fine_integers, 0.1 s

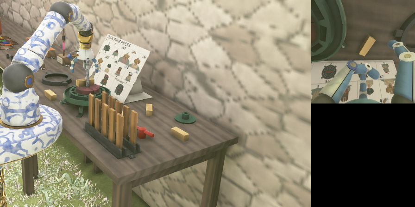R 524 380 115, 5 12 -99, 41 90 14, 100, tips 0 28 106, 62 36 147, -63 36 147. Base. Camera -350 -1331 764, 58 72 -39, 80 -60 8
52441,37983,11488,6518,30387,2082,9964,0,2837,10622,6246,3648,14687,-6299,3640,14671,0,0,0

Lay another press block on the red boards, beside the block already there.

52592,37992,9459,6520,30380,2271,9987,0,2737,10122,6301,3677,14714,-6291,3637,14679,6,7,2
